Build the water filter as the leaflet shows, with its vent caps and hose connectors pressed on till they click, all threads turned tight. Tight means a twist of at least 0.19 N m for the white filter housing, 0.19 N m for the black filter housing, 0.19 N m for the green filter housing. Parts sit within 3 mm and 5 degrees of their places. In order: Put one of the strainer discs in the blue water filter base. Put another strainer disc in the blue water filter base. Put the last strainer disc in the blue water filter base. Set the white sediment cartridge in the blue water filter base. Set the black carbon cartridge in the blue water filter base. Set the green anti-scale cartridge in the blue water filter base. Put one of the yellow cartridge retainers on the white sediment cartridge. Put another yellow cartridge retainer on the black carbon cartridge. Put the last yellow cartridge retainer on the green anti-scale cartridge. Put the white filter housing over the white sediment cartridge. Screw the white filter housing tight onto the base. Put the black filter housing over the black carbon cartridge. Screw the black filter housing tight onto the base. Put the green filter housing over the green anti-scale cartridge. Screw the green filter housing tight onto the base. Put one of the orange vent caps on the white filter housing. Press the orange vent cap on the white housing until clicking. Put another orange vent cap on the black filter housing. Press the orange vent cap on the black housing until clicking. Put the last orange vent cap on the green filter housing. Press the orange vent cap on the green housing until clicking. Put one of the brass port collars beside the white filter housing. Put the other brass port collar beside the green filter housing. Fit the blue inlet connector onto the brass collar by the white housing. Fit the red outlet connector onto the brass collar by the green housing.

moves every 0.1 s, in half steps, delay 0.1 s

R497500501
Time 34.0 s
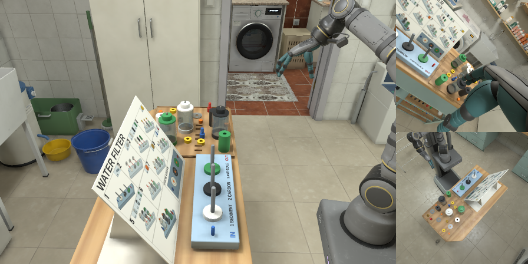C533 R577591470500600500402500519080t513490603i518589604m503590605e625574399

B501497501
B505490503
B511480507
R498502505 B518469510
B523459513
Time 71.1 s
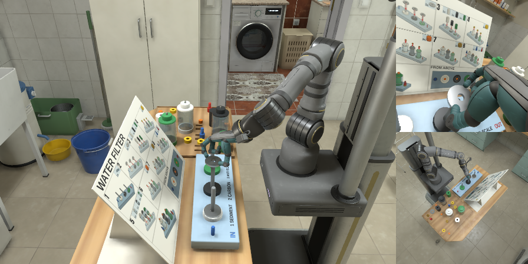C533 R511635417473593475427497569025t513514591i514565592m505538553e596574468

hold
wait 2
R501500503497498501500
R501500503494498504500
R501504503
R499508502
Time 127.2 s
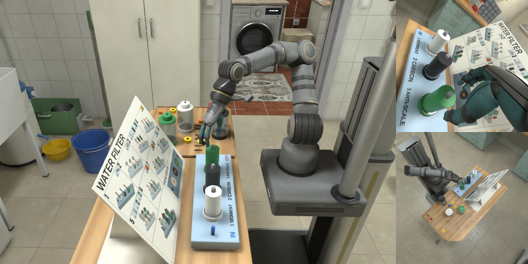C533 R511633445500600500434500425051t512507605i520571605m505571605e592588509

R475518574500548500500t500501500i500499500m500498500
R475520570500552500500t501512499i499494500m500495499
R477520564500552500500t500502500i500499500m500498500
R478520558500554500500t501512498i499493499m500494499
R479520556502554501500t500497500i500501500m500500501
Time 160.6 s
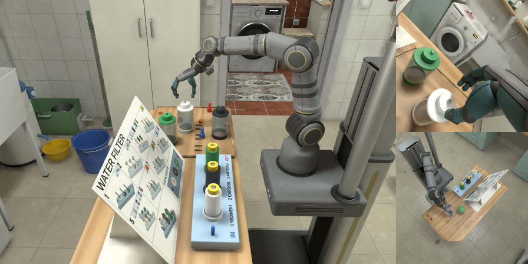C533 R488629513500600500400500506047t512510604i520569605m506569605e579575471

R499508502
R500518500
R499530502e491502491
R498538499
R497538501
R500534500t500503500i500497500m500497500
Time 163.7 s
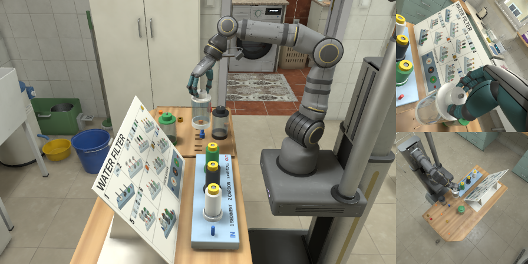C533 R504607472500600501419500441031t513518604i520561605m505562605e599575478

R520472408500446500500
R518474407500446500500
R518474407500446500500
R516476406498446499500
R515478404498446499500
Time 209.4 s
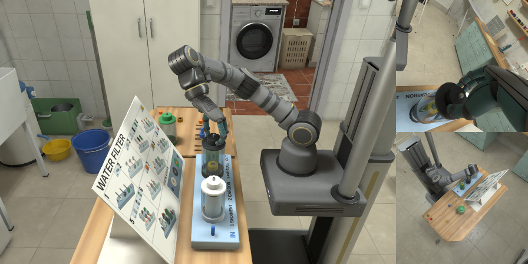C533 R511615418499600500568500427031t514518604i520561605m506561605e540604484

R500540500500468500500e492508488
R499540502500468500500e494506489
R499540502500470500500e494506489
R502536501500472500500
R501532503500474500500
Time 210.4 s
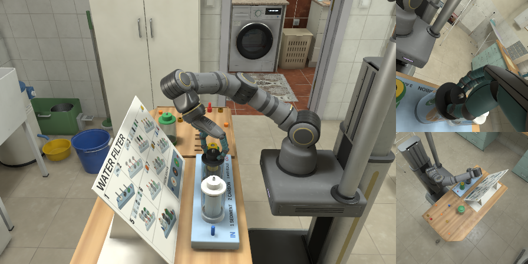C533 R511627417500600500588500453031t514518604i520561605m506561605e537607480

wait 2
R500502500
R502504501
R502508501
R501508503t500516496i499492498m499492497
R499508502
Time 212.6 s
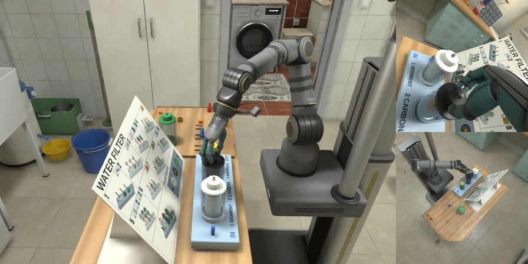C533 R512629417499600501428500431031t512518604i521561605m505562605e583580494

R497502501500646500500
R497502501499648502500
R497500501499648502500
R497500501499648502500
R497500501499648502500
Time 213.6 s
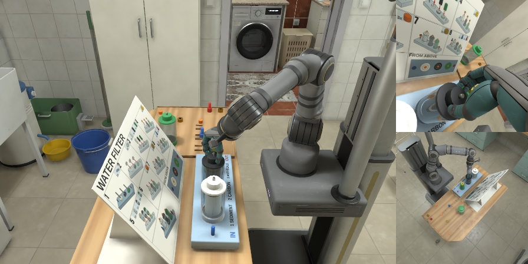C533 R511630417501600500459500591031t512518604i520561605m505561605e582577450

R500500500500566500500
R499500502500536500500
hold
hold
hold
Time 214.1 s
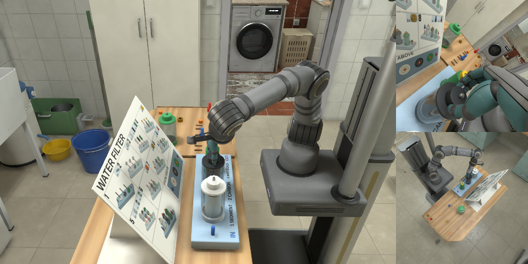C533 R511630417500600500495500600031t513518604i521561605m505562605e576582440

hold
R499500502500498500500t501508499i499496500m500496499
R499500502500494500500t500501500i500499500m500499500
R499500502500476500500t500499500i500501500m500501500
R499500502499452502500t500499500i500502500m500502500
R499500502499418502500t500498500i500502500m500502500
R499498502497392501500t500498500i500502500m500502500
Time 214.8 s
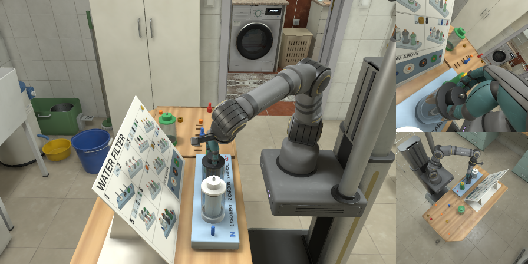C533 R511630417500600500482500598035t513516604i521564605m505564605e577581442

R498498504498372499500t500498500m500502500
R501498503500362500500m500501500
R501498503500358500500t500498500
R501498503500356500500t500499500
R499498502500356500500e534500623
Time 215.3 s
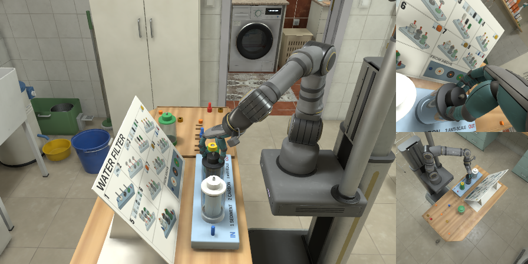C533 R511630417501600500415501553039t513514604i521565605m505566605e587574461

R499500502499356502500
R500500500499356502500m501500500
R499500502499356502500e485520596
R497496501499356502500
R497496503499356502500e423538592
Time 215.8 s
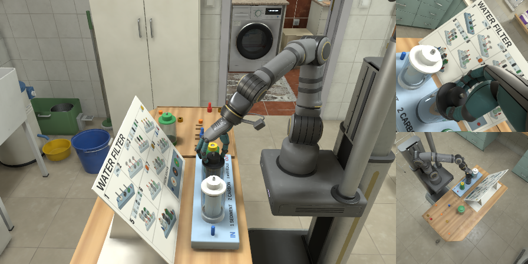C533 R512630417501600501407501462039t513514604i521565605m506566605e591575482

R497498503497356501500
R497500503498354499500e362570580
R497504501500354500500
R498506499500354500500
R498508499500354500500
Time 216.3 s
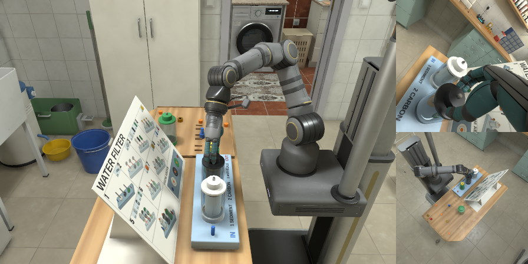C533 R511629418500600500476500403039t513514604i521565605m506566605e573585498

R498506499500354500500
R498504499500354500500
R498502499500358500500t500503500i499497500m500497500
R500502500500376500500t500505500i499495500m500495500
R500500500500402500500t500502500i500498500m500498500
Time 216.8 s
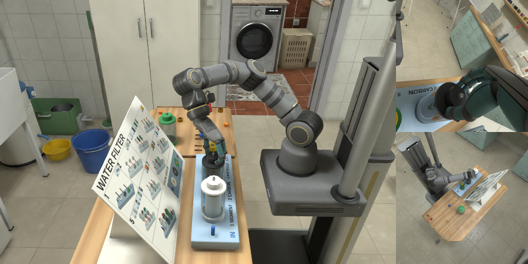C533 R511630417500600500571500429035t513516604i520563605m506563605e543603488

R502500501500456500500t501511498i500495499m500496499
R501498503500510500500t502527492i499486497m499488496
R501498503502568501500t504540481i498478493m499481492
R501498503502606501500t504538483
R502498501500630500500t505536485i497479494m500482494
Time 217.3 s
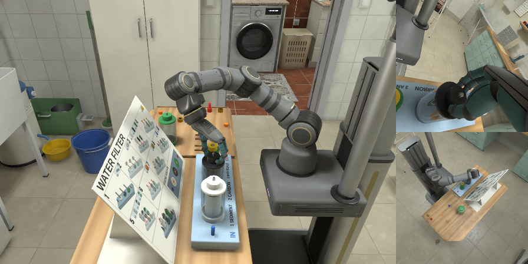C533 R511630417500600500573500432029t511519604i521561605m505561605e541604486

R502498501500640500500t505530489i497483496m500485495e615432581
R502498501498644499500t505523493i497487497m499489497
R502498501498646499500t506517496i498491498m499493498
R500498500497646501500t505513498i498493499m499495499
R500498500499644502500t505510498i499495499m500496499e659412454
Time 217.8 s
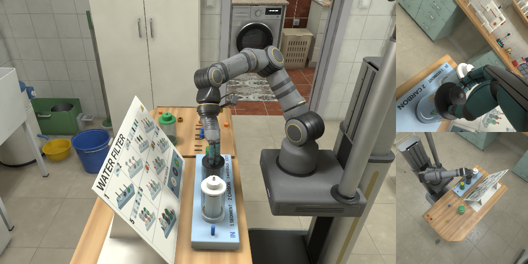C533 R511630417500600501491501400030t511518604i520561605m505561605e562591499

R500500500500644500500t504508498i499496499m500497499
R500502500498644499500t503506499m500498499
R501504498498644499500t503505499i499496499m500499499e593456406
R501504498500644500500t503506499m500497499
R499502497500644500500t503511498i499493499m500495499
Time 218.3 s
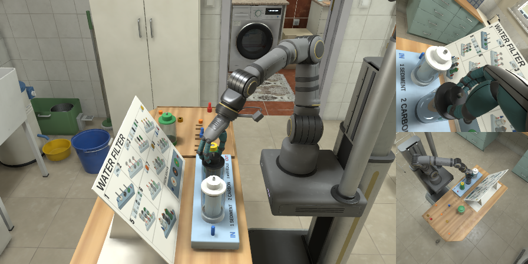C533 R511630418501600500414501449032t512517605i520562605m505562605e589577487

R498500499501644503500t503517496i499490498m500492498
R498500499501646503500t504524493i499487497m500489497
R498500499501646503500m500490497
R498500499501646503500t505522494m500491497
R498500499501646503500t505520495i499490498m500493498
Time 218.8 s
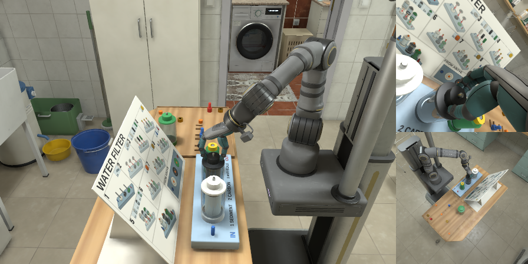C533 R511630417501600499408501539030t512518604i520561605m505560605e590574469

R498500499502646501500t505518496i499491499m500494499
R498500499502642501500t504515497i499493499m500495499e441540379
R498500499502624501500t504512498i499494499m500497499
R498500499502600501500t505509498i499496499m500498499
R498500499502566501500t505507499m500499500
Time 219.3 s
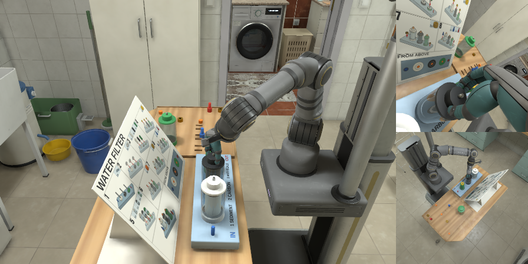C533 R511630417500600499474501597031t511517605i520561605m505561605e580578447

Ri499496499
Rt505511498i499494499m500496499
Rt505518496i499491498m500493498
R497498501t505523494i499488498m500490497
Rt505524493i499487497m500490497
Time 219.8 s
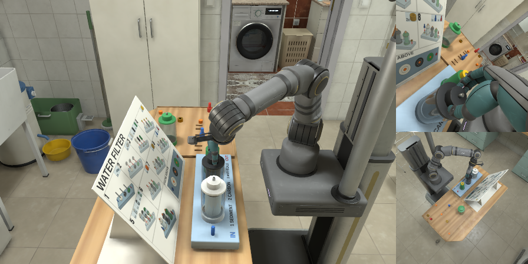C533 R512631417499600500496500600031t512518604i520562605m505561605e576582441

R497500501
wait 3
Rt505519495i499489498m500491498
R497498501501494498500t502508498i499495499m500496499
R497498501501474498500t500499500i500501500m500501500
R497498501501450498500t500499500
R497498501500418500500t500499500i500502500m500502500
R499498502500390500500t500498500i500502500m500502500
R499498502500372500500t500497500i500503500m500503500
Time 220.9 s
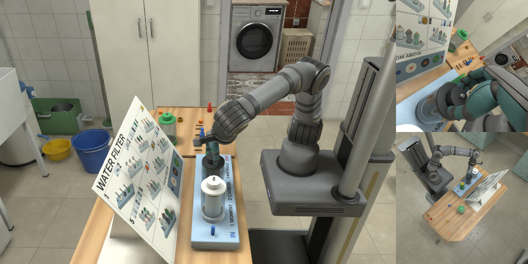C533 R511631417500600500477500597034t512516604i520563605m505563605e578580444

R501496503500360500500i500502500m500503500
R501496503500358500500t500498500i500501500m500501500
R502498501500356500500
R499498502500356500500t501500500m501500500
R499498502498356499500e530506608
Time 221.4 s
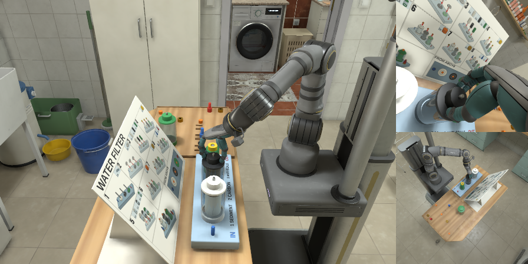C533 R511631417501600500407501536040t512513604i520566605m505566605e590574469

R499498502498356499500
R499498502497356501500
R497498501499356502500e463520586
R496496500498356504500
R496498500499356502500e398540583
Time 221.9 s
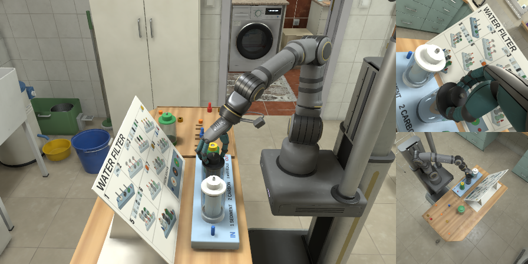C533 R512630417501600501411501454040t513513604i520566605m506566605e591576483

R497500503497354501500
R497504503498354499500
R497506501500354500500
R498506499500354500500
R498506499500354500500
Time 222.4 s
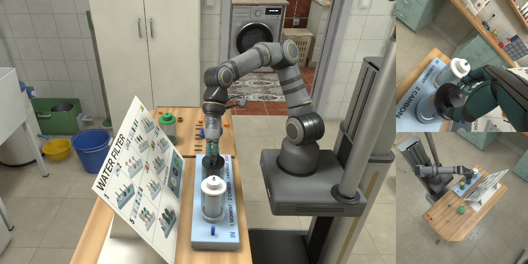C533 R511630417500600500485500401040t513513604i520566605m506566605e569585497

R498504499500354500500
R500504500500358500500t500503500i500497500m500497500
R500502500500376500500t500505500i500495500m500495500
R500502500500402500500i500495500m500495500
R500500500500456500500t500505500i500498500m500498500
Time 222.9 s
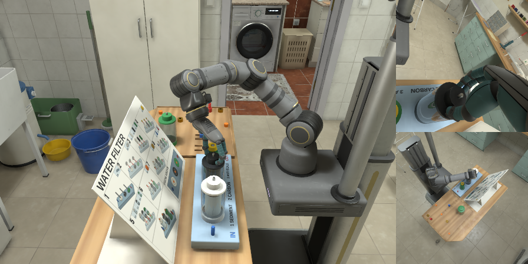C533 R511630417500600500571500429036t513515604i520563605m506563605e544600488

R501500503502510501500t502521495i499490498m499491497
R501500503502568501500t503536485i498481494m499484493
R501498503500606500500t504537484i498480494m499482493
R502498501500630500500t504534486
R502498501498640499500t503529489i498484496m500485495
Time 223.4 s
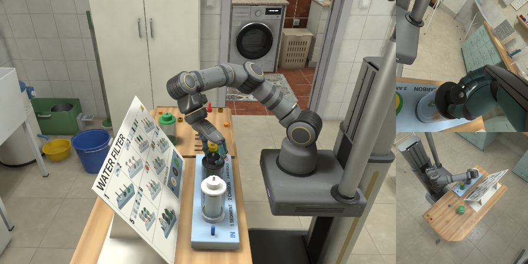C533 R511631417499600501568501426029t512519604i520561605m505561604e545600489

R502498501498644499500t503524493i499487497m500489497
R500498500498644499500t502517495i499491498m501492498
R500498500500644500500t502513497i499493499m500494499e657418479
R500500500500644500500t503509498i499495499m500496499
R500502500500644500500t503507499i499496499m500497499
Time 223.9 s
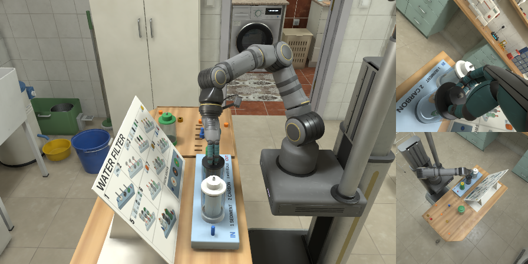C533 R511630417500600501482501402031t511518604i520561605m505561605e571584496

R498502499498644499500t503506499i499497499m500497499
R498504499498644499500t503505499m500498499
R498502499498644499500t503507499i499496500m500496499
R498502499499644502500t503512498i499493499m500494498
R498500499501644503500t504520495i499490498m500491497
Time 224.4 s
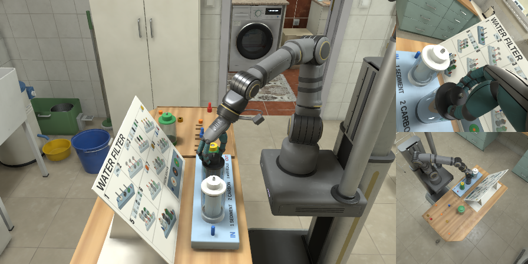C533 R511631417501600500410501457032t511517604i520562605m505562605e592575482

R498500499501646503500t505524493i499487497m500489496
R497500501501646503500t505523493i499488497m500489497
R497498501501646503500t505522494i499489498m500490498
R497498501501646503500t505521495i498490498
R498498499502646501500t505519495i498491498m499492498e438528381
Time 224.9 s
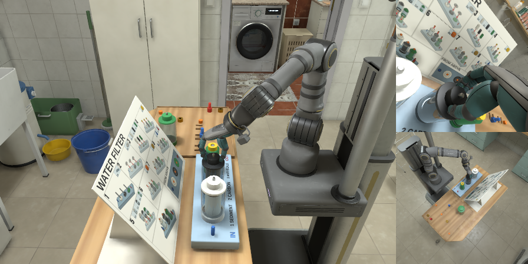C533 R511631417501600499412501547030t511518604i520561605m506561605e589574464

R498500499502642501500t505515497i499493499m500494499
R498498499504626502500t504512498i499495499m500496499
R498498499504602502500t504509498i499496499m500497499
R498498499502568501500t504507499i499497500m500498500
Rt504508498m500497499
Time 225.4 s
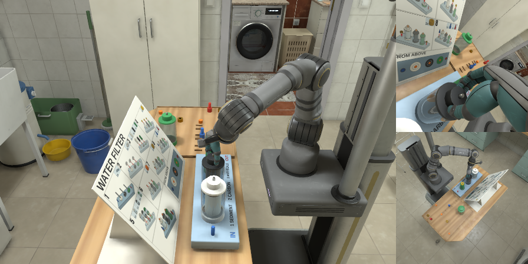C533 R511631417500600500480500598031t512517604i520561605m505561605e577580445

Rt505513498i499493499m500494499
Rt505520495i499489497m500490497
Rt505522494i499488497m500489497
Rm500490497
R497500501
hold
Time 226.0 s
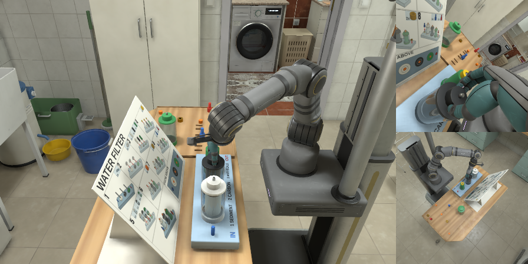C533 R511631417500600500496500600030t512518604i520561605m505561605e575582442

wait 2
R497498501500498500500t504518496i499491498m500492498
R497498501500494500500t502508499i500496499m500497499
R497498501500474500500t500499500i500501500m500501500
R497498501500450500500t500499500i500501500m500501500
R497496501500418500500t500498500i500502500m500502500
R499494502500390500500t500498500i500502500m500502500
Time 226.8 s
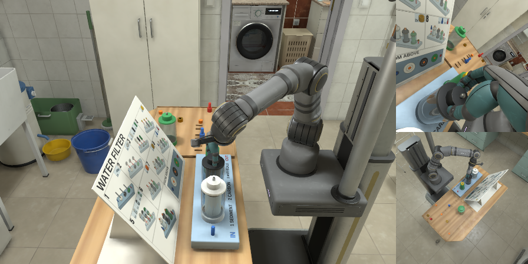C533 R511632417500600500483500598034t512516604i520562605m505562605e576581443

R501494503500370500500t500498500i500503500m500503500
R501496503500360500500t500498500i500502500m500502500
R502496501500358500500i500501500m500501500
R500498500500356500500
R500498500500356500500
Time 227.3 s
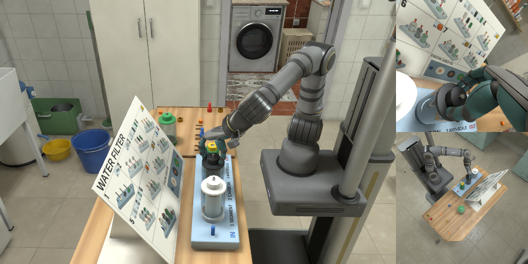C533 R511631417500600500415500553039t512513604i520565605m505565605e587574461

R499498502500356500500
R499498502497356501500e519510592
R499496502497356501500
R497496501497356501500
R497498503499356502500e441520572
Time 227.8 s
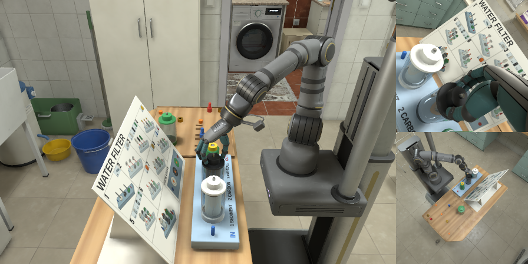C533 R512631417501600500407502462039t512513604i520565605m505565605e593575479

R495498502498356504500
R497498503498354504500e386538562
R497502503497354501500
R497504501500354500500
R497506501500354500500
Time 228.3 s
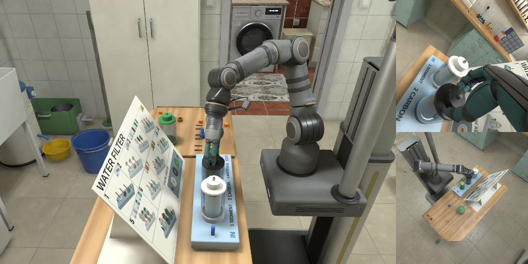C533 R512630417500600500476500403039t512513604i520565605m505565605e578580492

R498506499500354500500
R498506499500356500500
R498504499501358498500t500503500i500498500m501498500
R500504500503376499500t500505500i500495500m501495500
R500502500503402499500t500505500
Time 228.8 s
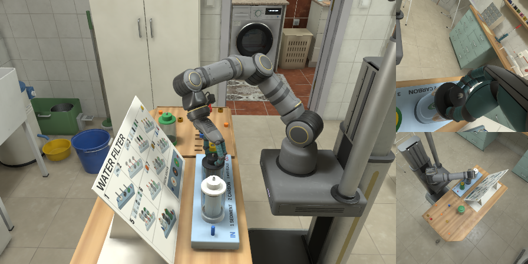C533 R511631417500600500564500424037t513514604i520564605m505564605e550594490

R502502501502456501500t501511498i500495499m500496499
R501500503500510500500t502527492i499487497m499489496
R501500503500568500500t505540482i498480494m499482493
R501498503500606500500
R502498501500630500500t506536484i497480494m499482493
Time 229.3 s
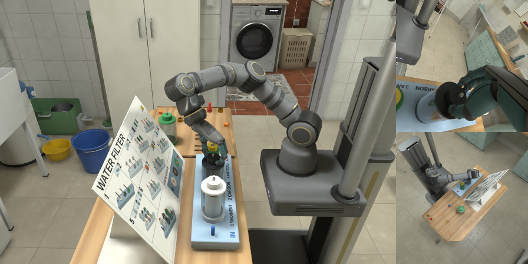C533 R511631417500600500568500427029t511519604i521562605m505561604e547597487

R502498501500640500500t505531488i497483496m499485495
R502498501500644500500t504524492i498487497m500489496
R502498501498646499500t504517495i499491498m501493498
R500500500498646499500t504513497i499493499m501495499
R500502500498646499500t503509498i499495499m500496499
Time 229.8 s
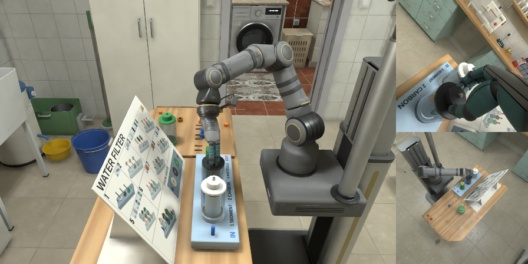C533 R511631417500600501492501400030t511518604i520562605m505561605e567585494

R500504500500644500500t503507499i499496499m500497499e628454437
R501504498500644500500t503506499i500497499m500498499
R501504498500644500500t503507499i500496499m500497499
R501502498500644500500t504512498i499494499m500495499
R499502497499644502500t504519495i499490498m500491497
